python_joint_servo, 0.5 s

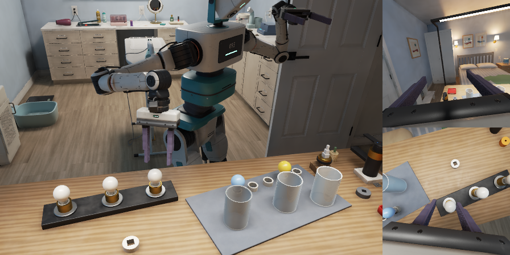R joints 114 122 -100 121 -105 99 63, 234 -582 175, 11 -17 -98, -91 -41 -3, 64. L joints 43 55 14 143 -104 75 30, 424 203 536, 84 -53 -7, -53 -85 3, 128. Torso joints 388. Base. Camera 800 -1173 735, -52 71 -48, 80 60 2
right.servo_j([1.987, 2.125, -1.744, 2.112, -1.839, 1.727, 1.106])
right.gripper.move(0.064)
left.servo_j([0.756, 0.955, 0.250, 2.489, -1.811, 1.301, 0.525])
left.gripper.move(0.128)
torso.move(0.388)
base.move(0.000, 0.000, 0.000)

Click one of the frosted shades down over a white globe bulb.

right.servo_j([2.002, 1.815, -1.797, 2.028, -1.913, 1.595, 1.084])
right.gripper.move(0.106)
left.servo_j([0.758, 0.955, 0.250, 2.488, -1.809, 1.301, 0.524])
